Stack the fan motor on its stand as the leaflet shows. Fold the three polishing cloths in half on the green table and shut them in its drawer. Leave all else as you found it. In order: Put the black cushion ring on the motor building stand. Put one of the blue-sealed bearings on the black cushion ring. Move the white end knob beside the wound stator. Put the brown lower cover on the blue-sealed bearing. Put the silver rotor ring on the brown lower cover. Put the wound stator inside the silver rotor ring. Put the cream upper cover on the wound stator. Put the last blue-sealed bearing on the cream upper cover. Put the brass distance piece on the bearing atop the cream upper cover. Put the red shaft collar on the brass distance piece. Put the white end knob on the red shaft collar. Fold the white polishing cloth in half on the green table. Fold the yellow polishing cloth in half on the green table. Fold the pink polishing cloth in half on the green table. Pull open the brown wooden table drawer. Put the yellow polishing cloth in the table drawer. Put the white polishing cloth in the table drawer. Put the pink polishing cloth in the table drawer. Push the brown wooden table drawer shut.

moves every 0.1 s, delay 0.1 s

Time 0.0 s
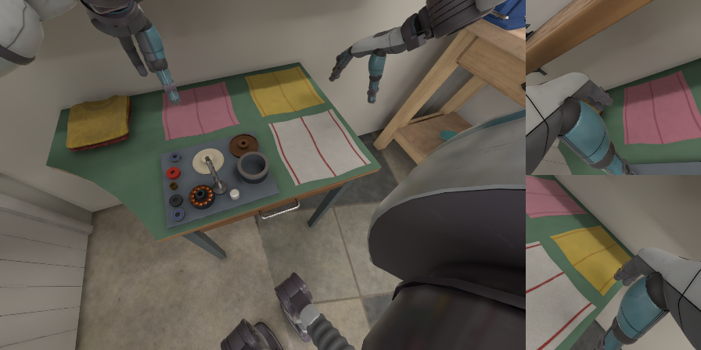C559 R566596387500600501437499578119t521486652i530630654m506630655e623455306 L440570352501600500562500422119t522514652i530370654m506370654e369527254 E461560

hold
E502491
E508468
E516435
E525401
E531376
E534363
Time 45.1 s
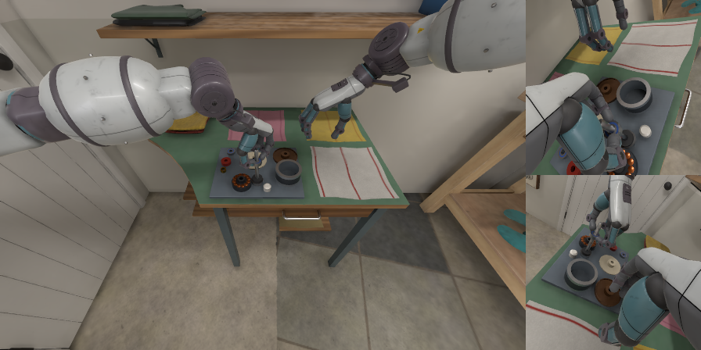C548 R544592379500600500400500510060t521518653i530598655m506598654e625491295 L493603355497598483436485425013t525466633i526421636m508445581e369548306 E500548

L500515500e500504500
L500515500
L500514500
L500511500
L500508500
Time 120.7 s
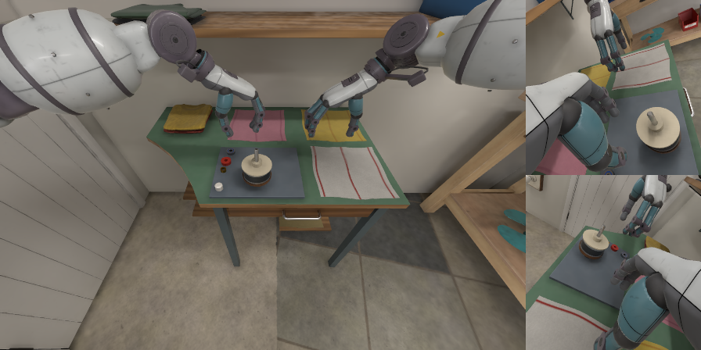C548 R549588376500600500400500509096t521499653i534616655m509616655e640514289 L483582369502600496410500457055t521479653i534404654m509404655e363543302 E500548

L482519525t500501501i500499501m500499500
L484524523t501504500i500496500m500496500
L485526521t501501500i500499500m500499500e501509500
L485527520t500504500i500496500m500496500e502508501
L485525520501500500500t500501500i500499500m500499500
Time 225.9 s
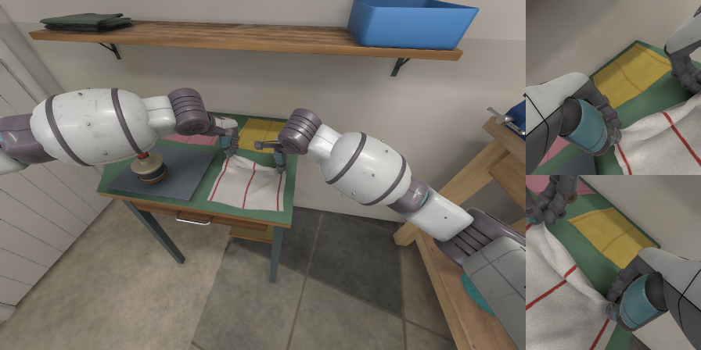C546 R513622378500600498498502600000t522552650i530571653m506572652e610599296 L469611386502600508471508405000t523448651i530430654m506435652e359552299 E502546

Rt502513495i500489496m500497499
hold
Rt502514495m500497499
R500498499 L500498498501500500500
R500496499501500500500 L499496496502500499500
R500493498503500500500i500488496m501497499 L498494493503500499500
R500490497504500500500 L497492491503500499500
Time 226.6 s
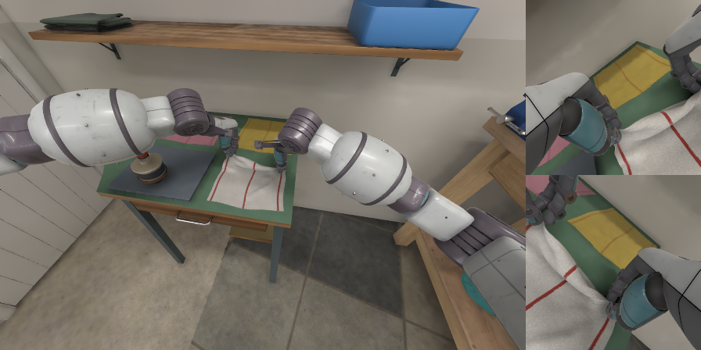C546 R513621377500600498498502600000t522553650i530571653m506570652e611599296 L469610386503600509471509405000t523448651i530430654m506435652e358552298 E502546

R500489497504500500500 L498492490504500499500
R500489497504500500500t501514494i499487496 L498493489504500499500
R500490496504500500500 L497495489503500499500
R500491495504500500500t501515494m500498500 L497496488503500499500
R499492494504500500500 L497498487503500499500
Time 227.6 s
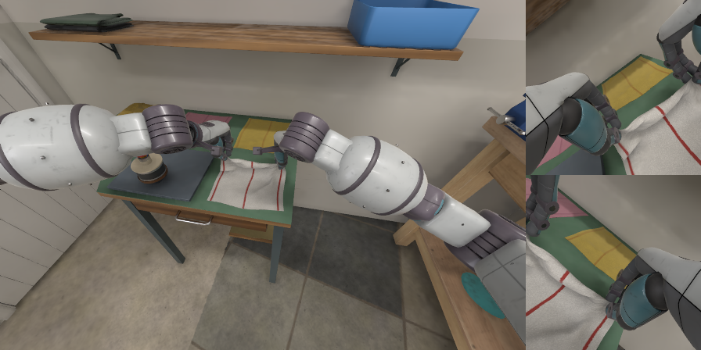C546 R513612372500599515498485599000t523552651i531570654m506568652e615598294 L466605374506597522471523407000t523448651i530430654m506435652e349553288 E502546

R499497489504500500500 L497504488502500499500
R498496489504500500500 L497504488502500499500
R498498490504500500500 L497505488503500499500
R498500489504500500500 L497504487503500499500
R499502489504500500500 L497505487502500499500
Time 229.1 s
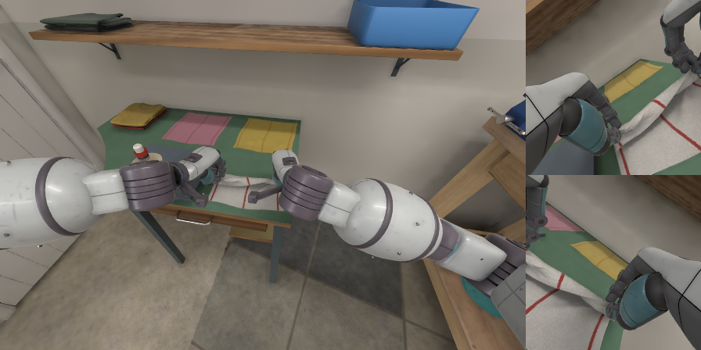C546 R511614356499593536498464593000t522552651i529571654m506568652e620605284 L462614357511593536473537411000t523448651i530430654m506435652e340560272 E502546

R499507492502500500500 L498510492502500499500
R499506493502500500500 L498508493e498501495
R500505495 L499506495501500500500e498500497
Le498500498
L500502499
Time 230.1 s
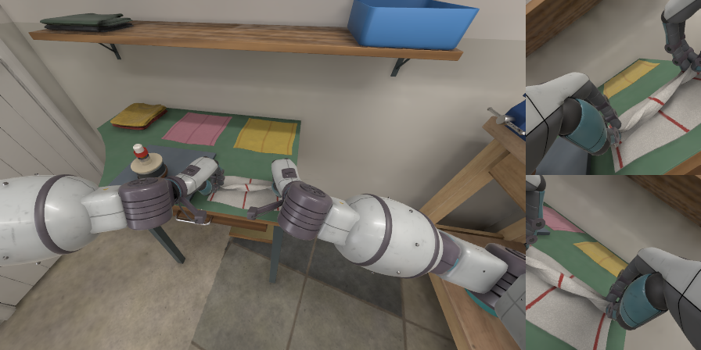C546 R510617352499592540498460592000t522552651i529571654m506568652e621608280 L461618353512592538474540412000t523448651i530429654m506435652e339562269 E502546

R499495495496500500500t499491502i500502500 L499495496496500502500t499507502i500499500m500494503
R499494496495500500500t499487502i500507501m499508502 L500494497496500502500t499512502i500495500m500490502
R499494497495500500500t500491502i500504501m499503501 L500493499495500501500t499509502i500496500m500496501
R500494498495500500500t500493501i500505501m500505501 L500494500495500501500t500507501i500495500m500495500
R499493498495500499500t500498500i500501500m500501500 L499493500495500501500t500502500i500498500m500499500
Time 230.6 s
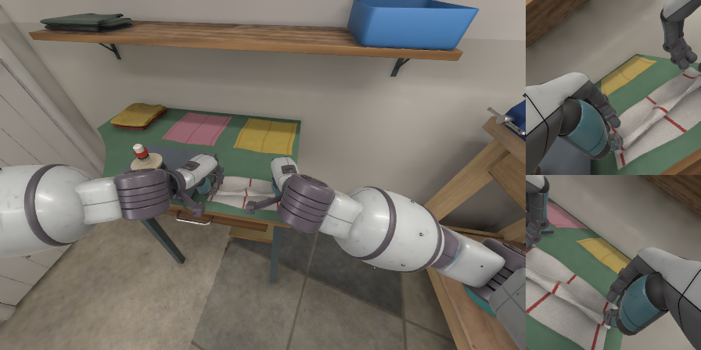C546 R510615349499595532498468595015t521540653i530575654m505575655e619607282 L460616351509595531473533409012t521459653i530426654m506426654e339560270 E502546

R499493499495500499500t500496500i500504500m500504500 L500493499495500502500t500504500i500496500m500496500
R499493499495500500500t500499500i500501500m500501500 L500492500496500502500t500501500i500499500m500499500
R501492500495500500500t500497500i500504500m500504500e498493508 L501492502496500501500t500504500i500496500m500496500
R500492500495500500500t500499500i500501500m500501500e498492509 L501492503495500501500t500501500i500498500m500498500
R500492500495500500500t500496500i500504500m500504500 L500491503495500502500t500505500i500495500m500495500
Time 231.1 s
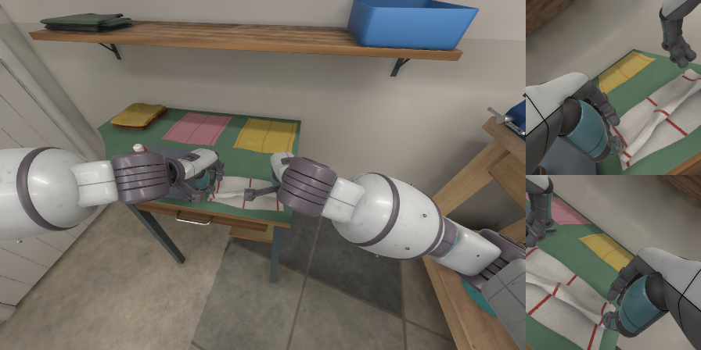C546 R510611349499597524498476597023t521536653i530580655m506580655e617605287 L460612351507597523472524407021t521463653i530421654m506421654e340556273 E502546

R500492500495500500500t500499500i500501500m500501500 L500491502495500502500t500502500i500498500m500498500
R500492500496500500500t500496500i500504500m500504500 L501491502496500501500t500504500i500496500m500496500
R499493500496500500500t500499500i500501500m500501500 L501492502496500501500t500501500i500499500m500499500e503491507
R499493501495500500500t500496500i500504500m500504500 L500492503496500501500t500505500i500496500m500496500
R500492501495500500500t501499500i500501500m500501500 L501492503495500501500t500502500i500499500m500499500
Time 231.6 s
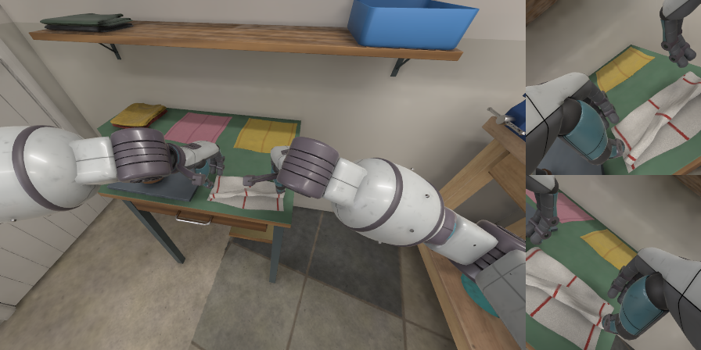C546 R509607348499599516498484599030t521533653i530583655m506583655e615602290 L461607352505599515471516406029t521467653i530417654m506417654e341553276 E502546

R501494500496500499500t501496500i500504500m500504500 L501493502496500501500t500505500i500496500m500496500
R500495500497500500500t500493500i500506500m500506500 L500495501497500501500t501506500i500493500m500493500
Rt500490500i500509500m500509500 Lt501509500i500490500m500490500
Rt500489500i500510500m500510500 L500499500t500511500i500489500m500489500
Rt500490500i500510500m500510500 Lt500510500i500491500m500491500
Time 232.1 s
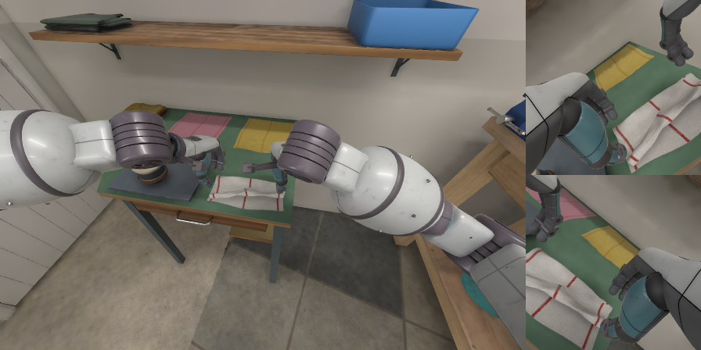C546 R509605348499599510498490599049t521524653i530593655m506593655e613601293 L461605352503599510471511405049t522476653i530407654m505407655e343550279 E502546

hold
hold
R499502501499499499500 L500501500499500501500
R498503502497498499500 L501503500497501501500
R497505504494497500500 L501506500495502502500
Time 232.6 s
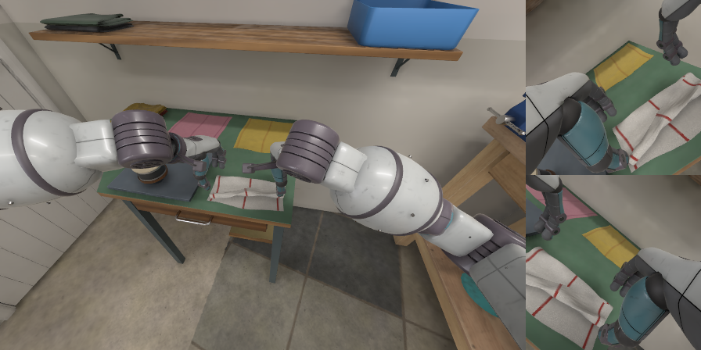C546 R509605348500600509497491600065t521516653i530601655m506601655e613601293 L461605352503600509471509405064t521484653i530400654m505400655e343550279 E502546

R497506505492497500500 L501508499494502502500
R496507505492496499500 L501508499493501502500
R496507505492496499500 L501507499493501503500
R496506505492496500500 L502507498493502503500
R496506505493496500500 L502508499493502502500
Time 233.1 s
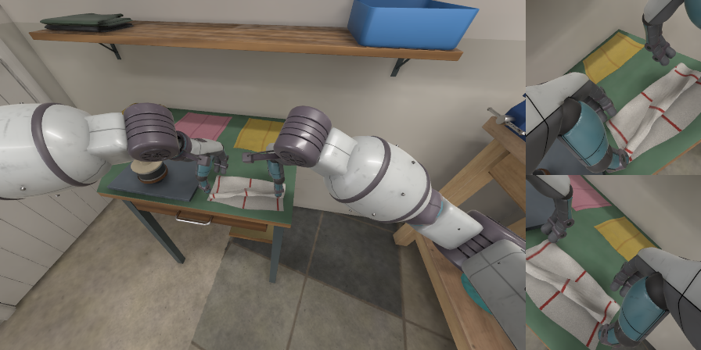C546 R507609350501600495490505599065t521516653i530601655m506601655e611601295 L461609351498600497468497405064t521484653i530400654m505400655e345550283 E502546

R496507505493496499500 L501508499493502502500
R496507504493496499500 L501507499493502502500
R498508502e500499501 L501507499494501502500e506497508
R499510499 L502507498496501502500e505497507
R500510498 L501507498498501501500
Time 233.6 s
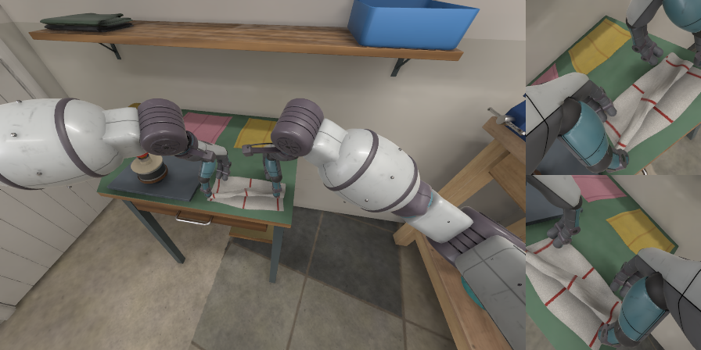C546 R506613351503599484485516598065t521516653i530601655m506601655e608600297 L462613350494599485465484408064t521484653i530400654m505400655e349550287 E502546

R500509498 L499508497
R499509498 L498508497
R499509496 L499508497
R500506494 L500508497
R500504492 L500507497
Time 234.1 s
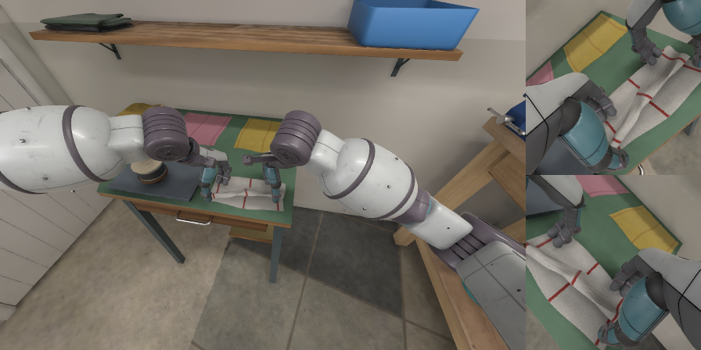C546 R505617350503599485485516598065t521516653i530601655m506601655e609602295 L462617349494599484464483408064t521484653i530400654m505400655e349551287 E502546

R500503491 L499506496
R499502490 L499505495
R499501490 L499503493
R499501489 L499501492
R500501490 L498500492
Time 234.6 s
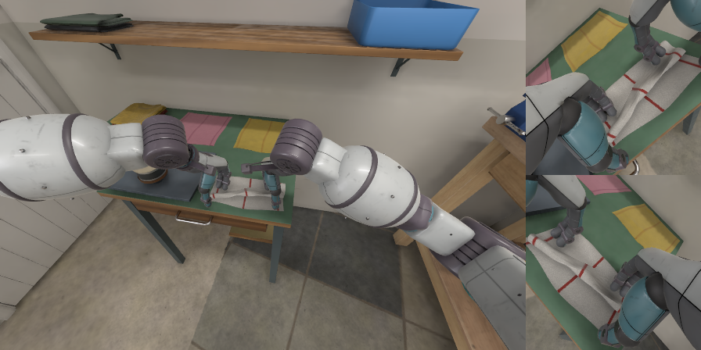C546 R505619345503599485485515598065t521516653i530601655m506601655e609604293 L461620346494599484465483408064t521484653i530400654m505400655e348552286 E502546

R500500490 L498500492
R500500490 L498500492
R499500490 L498500492
R499500489 L498500492
R500500490e503499499 L498500492
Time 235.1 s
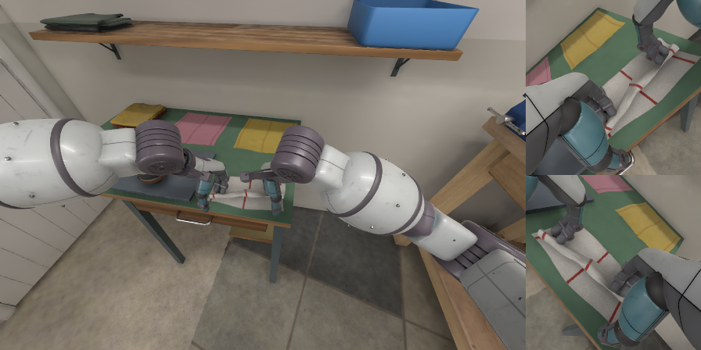C546 R505619339502599485485515598065t521516653i530601655m506601655e610605292 L460620341494599485464483408064t521484653i530400654m505400655e346552283 E502546

R500500492 L499500494
R500500495 L499500496
R500501497
R500500499 L500501499
hold
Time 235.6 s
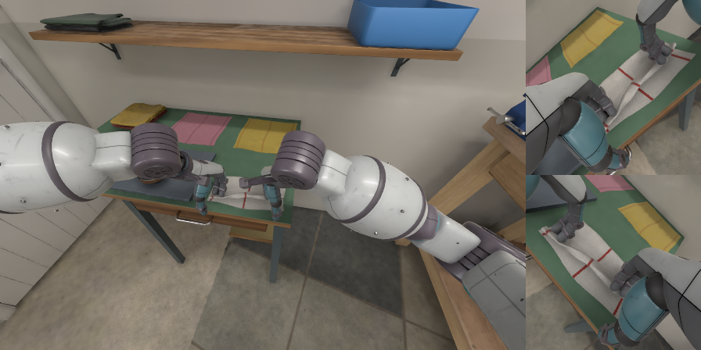C546 R505619336503599485485515598065t521516653i530601655m506601655e611605291 L459620339494599484464483408064t521484653i530400654m505400655e345552282 E502546

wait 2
R500500499 L499500499
R500500497 L499500498
R500500495 L499500496
R500500494 L499500495
R500501494 L498500495e499496498
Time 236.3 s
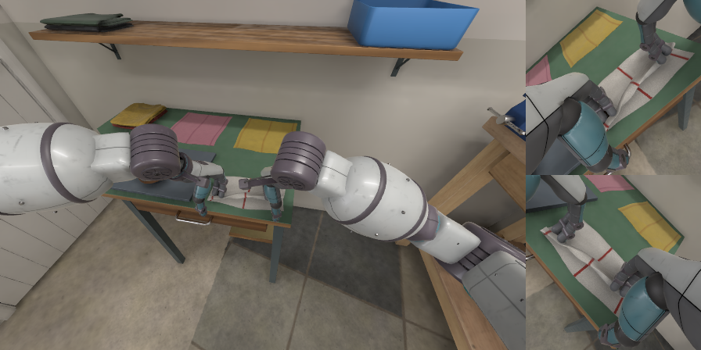C546 R505619335503599485485515598065t521516653i530601655m506601655e611606291 L459620338494599484464483408064t521484653i530400654m505400655e344552281 E502546

R500501494 L498500495
R500500494 L499500495
R500500494 L499500495
R500500494 L499500495
R500501494 L499500495
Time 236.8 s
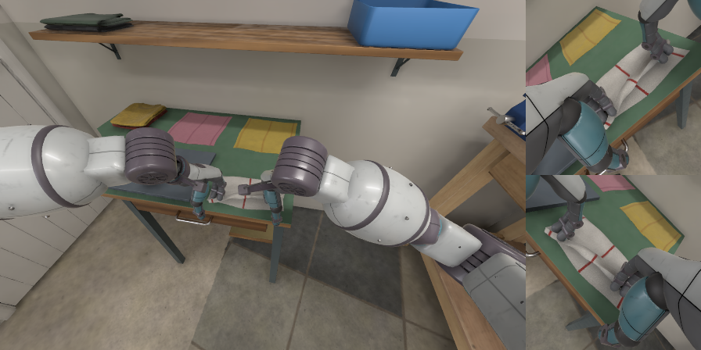C546 R505619332502599485485515598065t521516653i530601655m506601655e611606290 L458620335494599485464483408064t521484653i530400654m505400655e343551279 E502546

R500501493e504496501 L498501495
R500500493e506491503 L498501495
R500499494e506489503 L499501495
R499500494e505490503 L499500495
R499501493e504495501 L498500495
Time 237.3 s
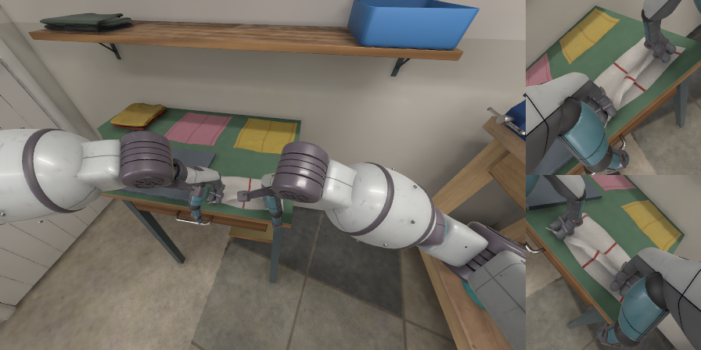C546 R505619328503599485485515598065t521516653i530601655m506601655e613604291 L458620333494599485465483408064t521484653i530400654m505400654e342552278 E502546

R500500494 L498500495
R500500494 L499500495
R500500494 L499501495
R500500495 L499501496
R500500496 L499500497
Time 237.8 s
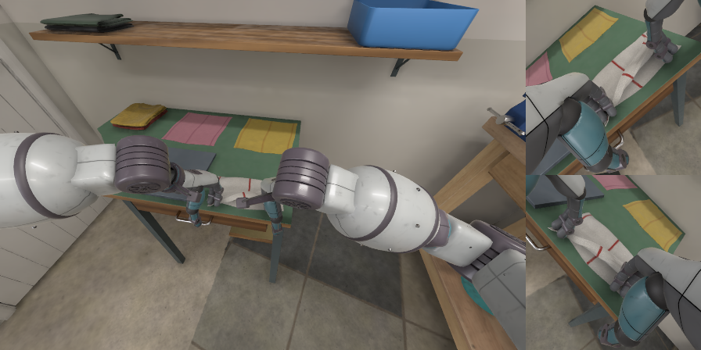C546 R504619325502599485485515598065t521516653i530601655m506601655e614603291 L457621330494599484465483408064t521484653i530400654m505400654e341552276 E502546

hold
hold
hold
hold
R500495501t500501500i500498500m500498500e502493505 L500495501
R500490501t500504500e503485509 L500490501t500498500i500502500m500502500
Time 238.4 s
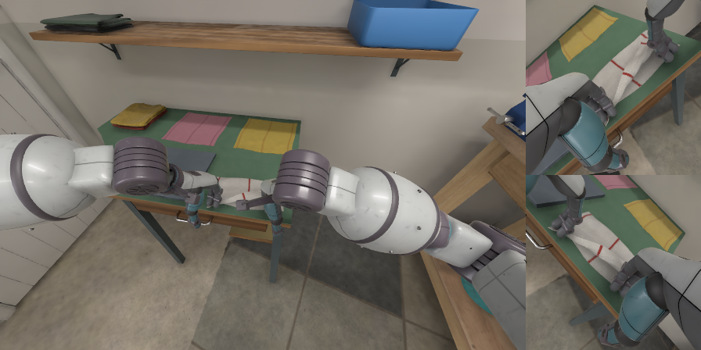C546 R504619324503599485485515598065t521516653i530601655m506601655e614603291 L457620329494599484464483408064t521484653i530400654m505400654e341552275 E502546

R501485504i500495500m500495500e505477513 L500485503
R501484506t501506500i500497500m500498500e507473514 L501483506t500498500
R502486512501501500500t500501500i500499500m500499500e504479511 L502486512501499500500t500497500i500501500
R502491517502502501500t500503500i500497500m500497500e503489505 L503492517502499499500t500491499i500505500m500503499
R503496521502502501500t500504500i500496500 L504496521503499499500t500499500i500501500m500501500
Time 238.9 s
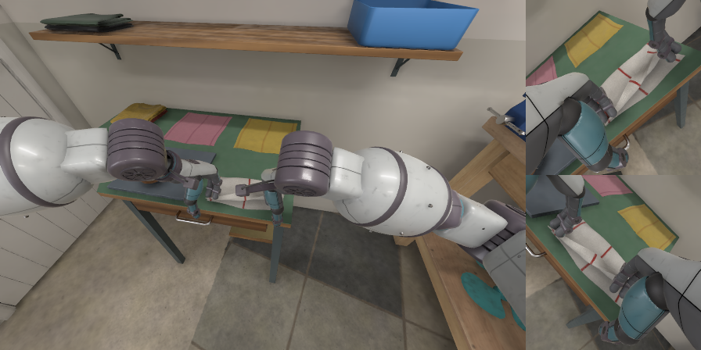C546 R505612328503599486486514598056t522521653i530596655m506597655e616593297 L457613333494599485465484408059t522481653i530402654m505402654e341549277 E502546

R503498522503502500500t501511499i500492499m500495499 L504498523503499499500t500493500i500506500m500504500
R503499523503502500500t500501500i500498500m500498500 L503499523503500499500t500503500i500500501m500501500
R503499523503502501500t500502500i500497500m500497500 L503499523503500499500t500502500m500501500e505498508
R504499523503502501500t499497500i500501500m500499500 L503498522504499499500i500499500
R504499522503502500500t499500500i500499500m500499500 L504498523504499499500t500500501m500501500
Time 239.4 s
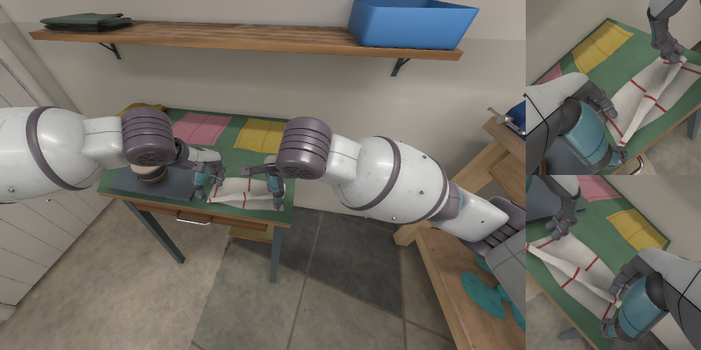C546 R507611340501600490489510599044t522526653i530590654m506592655e617591297 L459612345496599490466490407054t521479653i530405655m506405654e344549281 E502546

R503499523504502500500t500501500i500499500m500499500 L503499523503499499500t500499500
R503499523504502501500t500507499i500496499m500498499 L503499523503499498500i500501500
R503499523503503501500t500500501i500501500m500499500e501496502 L503499523504499498500t500497500i500502500
R503499522503502500500t500506499i500497500m500498500 L504498521504500499500t500499500i500501500m500501500
R503499518503502500500t500498501i500501501m500500501 L503498518503500499500t500496500i500503500
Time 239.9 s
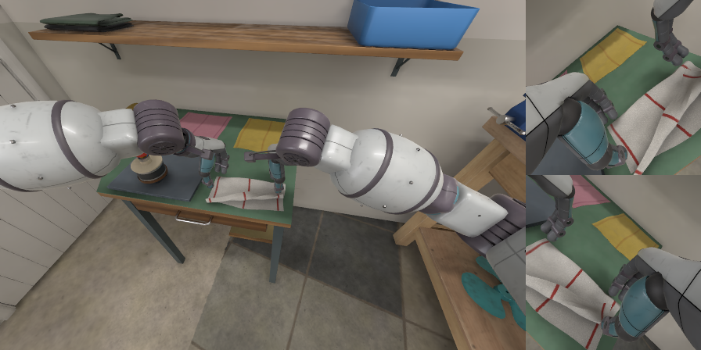C546 R508610352500600496493504600041t521529653i530589654m506590654e617589298 L461611358499600496467496406051t522477653i530407655m506405654e347550285 E502546

R502499512t500499500i500499500m500499500 L502499513t500501500i501500500
R501499507m500499500 L501500507501499500500t500501500i500499500
R500499502501500500500t500499500 Li500499500
hold
hold
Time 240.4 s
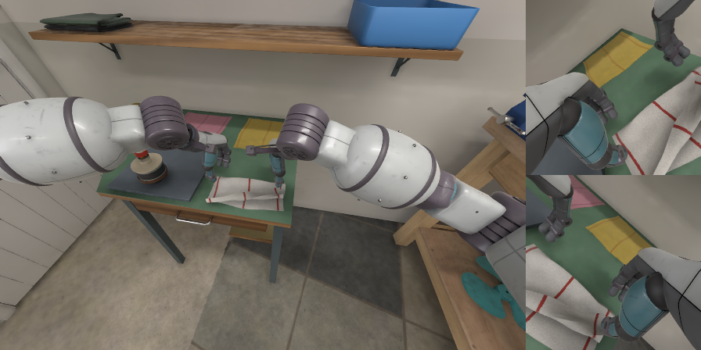C546 R509610357500600498495502600040t521528653i530588654m506588654e616589298 L462611363499600498468498405050t521477653i530407655m506406654e349551288 E502546

R499502501499500500500m500499500 L500502501t500499500i500501500m500501500
R498504502t500502500m500498500 L501504502t500498500i500502500
R496506504498500500500m500499500 L501507503499500500500i500501500m500500501e504499504
R495508505497500500500t500506499i500498500m500499500 L502508504498500501500t500495499i500503499m500501500
R495508505496500500500t500502500m500498500 L502508505498500501500t500498500i500503500m500503500
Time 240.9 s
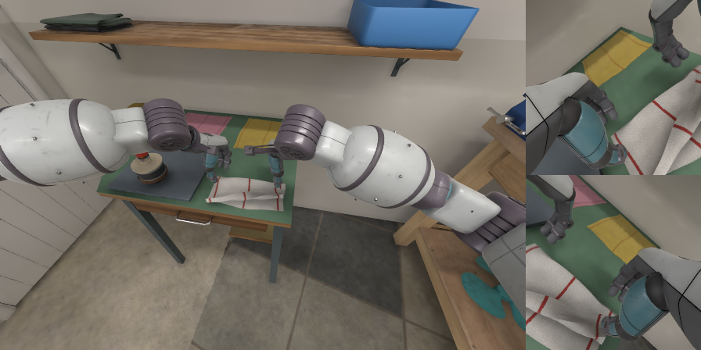C546 R508612358500600496494504600037t521530653i530588654m506587654e615589299 L462613364499600497468497405048t522475653i530408655m506407655e350551289 E502546

R495508504496500500500i500501500m500499500 L503509504498500500500i500501500m500501500
R495508504497500500500t500503500i500499500m500498500 L502509504498500500500t500497500i500502500m500502500
R495509504498500500500t500501500i500498500m500498500 L501509503498500501500t500498500i500502500m500503500
R498510503i500500501m500499500 L501510502t500499500i500501500m500501500
R500510501499500500500t500504499i500498500m500498500 L501510501t500496500i500503500m500502500
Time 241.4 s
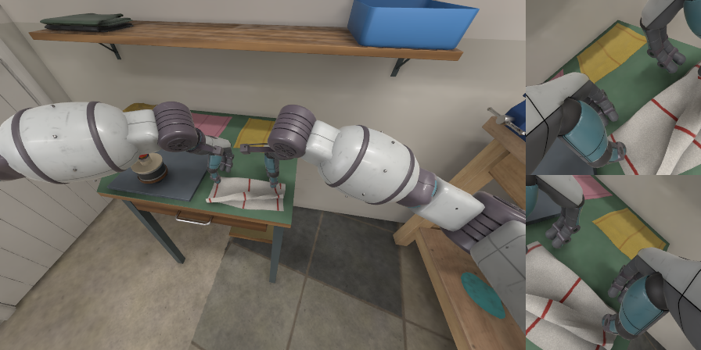C546 R505616360500600490495510599031t522533653i530586654m506585654e612591301 L463617365498600494468493406040t522472653i530412654m506410654e352553291 E502546

R500510500t500499500m500499500 L500510500t500501500i500499500m501500500
R500510500t500501500 L500509500t500498500i500502500m500502500
R500508500t500498500 L500508500t499501500i500499500
R500506500t500499500e502499499 L500506500
L500503500t500501500
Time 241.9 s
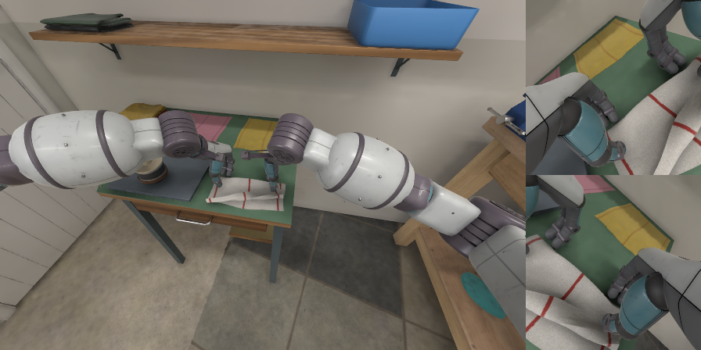C546 R505621360500599489494511599029t521534653i530584654m506583654e612593299 L464623365497600493468493406038t521471653i530413654m506412654e353555292 E502546

hold
hold
R500501499m500499500 Lt500499500i500501500m500502500
R500501499501500500500t500502500i500496500m500497500 L500502500501500500500t500498500i500500501m500501500
R500500498i500499500m500499500 Lt500495500i500502500m500501500
R500500498501500500500t500500501m500499500 L499502499501500500500t500495499i500502499m500501499
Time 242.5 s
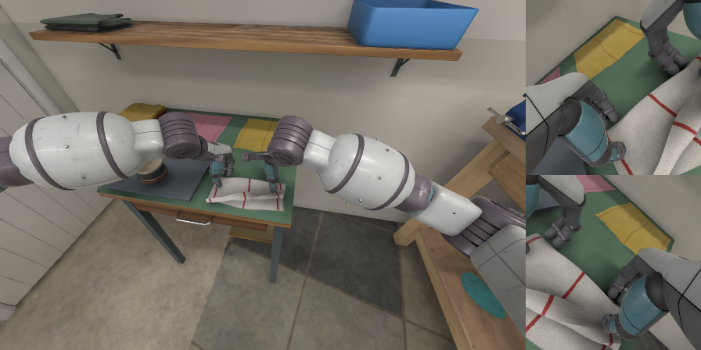C546 R505622360500599490495510599028t521534653i529583654m506582654e612593299 L464623366498600494468494406036t522470653i530414654m506414654e353556291 E502546

R500501498501500500500t500502500i500498500m500497500 L499502499t500494499i500504499m500503499
R500501498501500500500t500501500i500499500m500499500 L500501499501500499500t500497500i500503500m500502500
R500500498501500500500t500505499i500497500m500498500 L500501499t500497500i500503500m500502500
R500500498501500500500t500502500i500499500m500498500 Lt500499500i500502500
R500500498t500504500i500496500m500496500 L500501499501500500500t500497499i500504499m500502500
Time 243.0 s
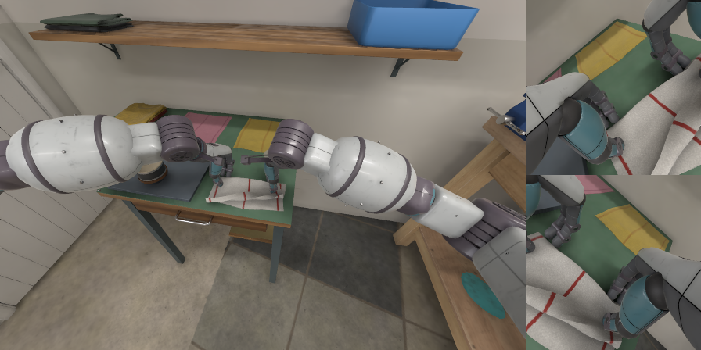C546 R505622359500600492495508600023t522536653i529581654m506580654e613593298 L463623365499600496468496405027t522464653i530416654m506416654e352556290 E502546

R500501498501500500500i500496500m500496500 L500501499t500499500i500503500
Rt500503500i500496500m500497500 Lt500498500i500503500m500502500
R500500498t500501500i501500500m500499500 L499500499501500500500t500497500i500502500
R500500498t500504499i500498499m500499499 Li500503500m500502500
Rt500506498i500496499m500498499 L500501499t500497500m500502500
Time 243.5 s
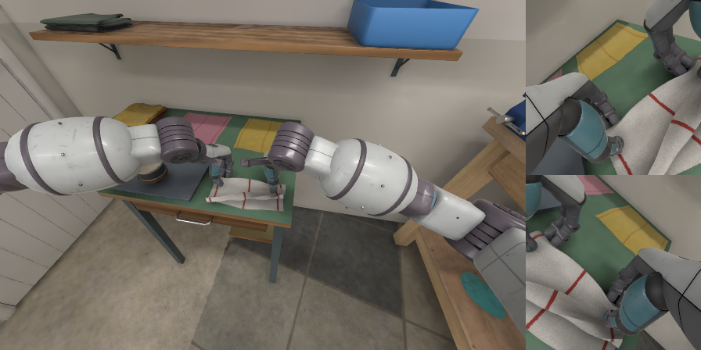C546 R505622358500600493495507600015t522541653i530576654m506575654e613594298 L463623365499600498468498405021t522461652i530420654m506419654e351556290 E502546

R500500498 Li500502500m500502500
R500500498 Lt500497499i500503499m500502500
R500501498t500501500 L499501500t500497499m500502500
Lm500502500
R500500498m500499500 Lt500498500i500502500
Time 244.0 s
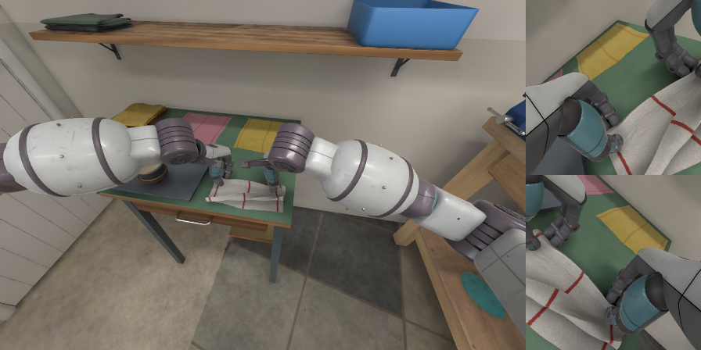C546 R505622357500600493495507600007t522546651i530573653m506573653e613594298 L463623365499600498468498405015t522458652i530423653m506422654e351557289 E502546

R500500498t500501500 L500501499
Lm500501500
Ri500499500m500499500 L500501499t500498500i500503500m500502500
Rt500501500
Lt500498500
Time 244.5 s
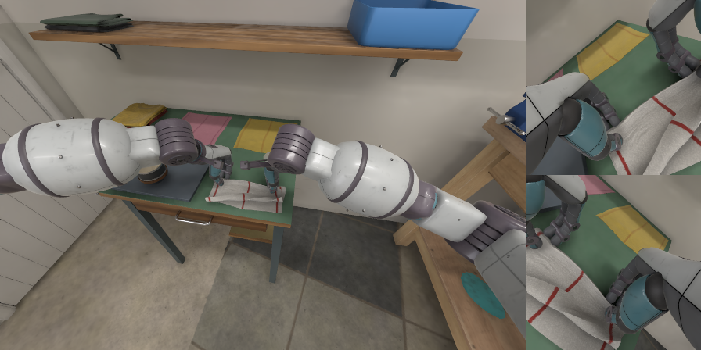C546 R505622356500600493495507600005t522547651i530573654m506572653e614594297 L463623365499600498468498405013t522456652i530423654m506423654e351557289 E502546

Rt500501500i500498500 Lt500497499i500503499m500502499
Rm500499500 L499501499i500503499
Rt500501500
Rm500499500 Lt500499500m500501500
Rt500502500i500498499m500499500
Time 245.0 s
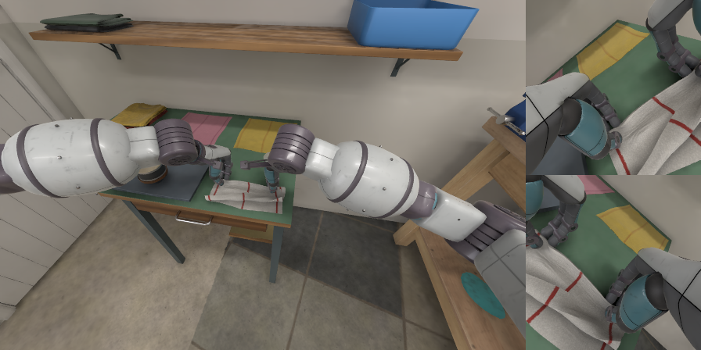C546 R505622356500600493495507600003t522548652i530572654m506571653e614594297 L463623364499600498468498405007t522454651i530426653m506426653e351557289 E502546

hold
Rm500499500
Lt500499500
Ri500498500m500499500 Li500502500
Rt501508497i500494498m500497499 Lt501493498i500506499m500503500
Rt502516494i500489496m500494498 Lt501485495i500511497m500505499
Rt502517494i499488496 Lt502483494i500511496m500506498
Ri499489496m500496498 Li499510496m500505498
Ri499488496 Lt501485494i499511496m500505498
